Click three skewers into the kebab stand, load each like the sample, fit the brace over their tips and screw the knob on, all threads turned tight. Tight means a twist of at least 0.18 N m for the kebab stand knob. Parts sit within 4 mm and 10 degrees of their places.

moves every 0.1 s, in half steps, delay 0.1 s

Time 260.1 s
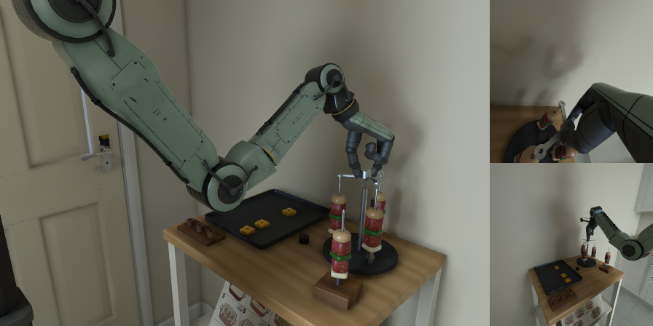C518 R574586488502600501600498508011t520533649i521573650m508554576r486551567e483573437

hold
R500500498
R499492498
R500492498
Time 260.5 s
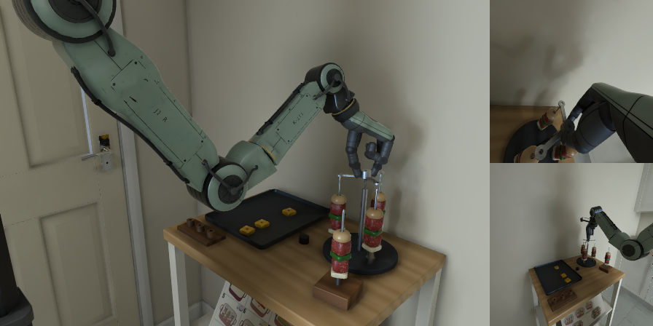C518 R574586487501600500600499508011t520533649i521573650m508554576r486551567e483573437

R502494499
R500500498
R500506498
R500508500
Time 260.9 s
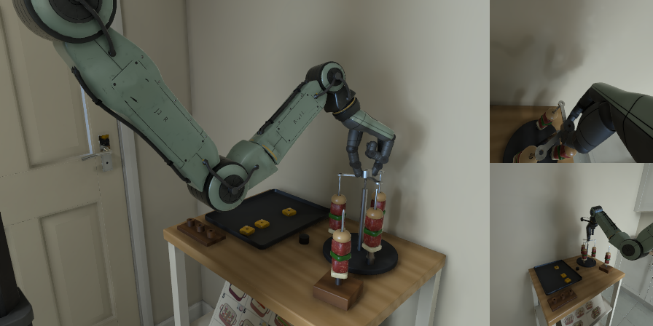C518 R574586487501600500600499508011t520533649i521573650m508554576r486551567e483573437

R500508500
hold
hold
hold
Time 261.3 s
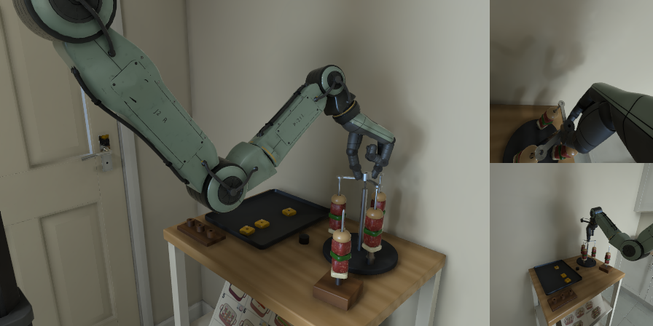C518 R574587487501600500600499508012t520533649i521573650m508554576r486551567e483573436

R500502500
R500506500
R498510500
R500510500
R500510500t502513497i502489497
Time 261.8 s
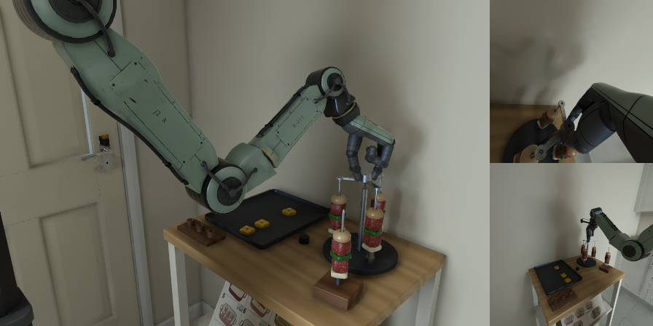C518 R574589487501600500600499508012t520533649i521573650m508554576r486551567e482574436

R500510500
R500510500
R500510500
R500512502
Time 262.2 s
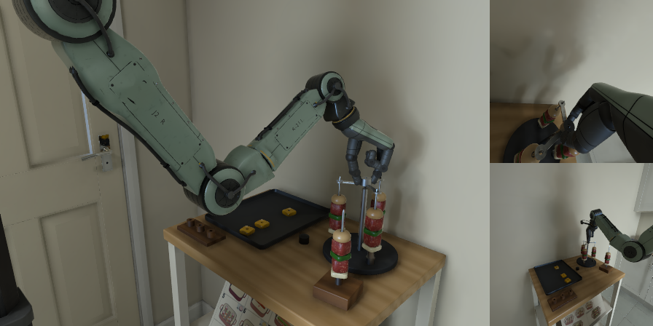C518 R574591487501600500600499508012t520533649i521573650m508554576r486551567e482574435

R500512502
R500508500
hold
hold
